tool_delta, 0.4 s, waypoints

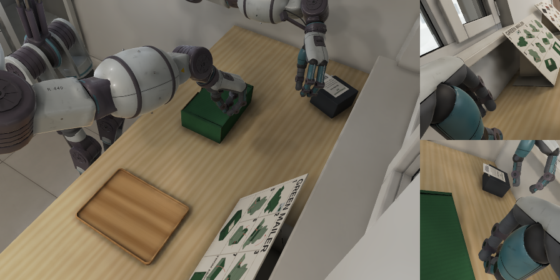R 71 777 757, 1 100 0, 95 -1 31, 0, tips 20 54 150, 32 62 154, 6 63 153. L 310 736 811, -16 91 -37, -19 34 92, 30, tips 22 -33 154, 30 -83 154, 6 -83 155. Base. Camera 928, 2 78 63, 100 -2 0

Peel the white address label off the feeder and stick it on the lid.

R500500500t500501500i499500500m500499500 L455529477532484495499t500500500i500500500m500500500 B500500500
